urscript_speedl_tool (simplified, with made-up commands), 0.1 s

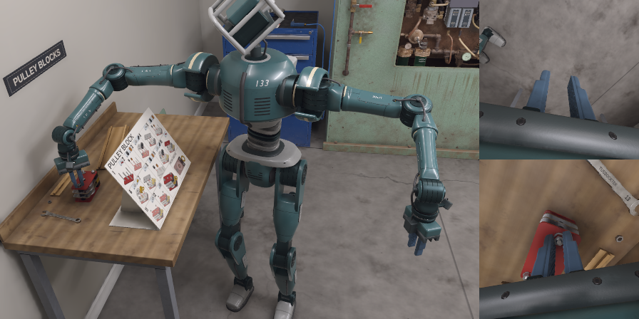R -641 954 1296, 0 100 0, -85 0 -53, 12. L 484 941 911, 0 100 0, 21 0 -98, 26. Base. Camera 1042, -2 56 83, 100 4 0

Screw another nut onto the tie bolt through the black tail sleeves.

right: speedl(in_tool([0.000, 0.000, 0.000, 0.01, 0.01, 2.03]), a=5)
right: rq_move(233)
left: speedl(in_tool([0.000, 0.000, 0.000, 0.00, 0.00, 0.00]), a=5)
left: rq_move(194)
set_base([0.000, 0.000, 0.00])
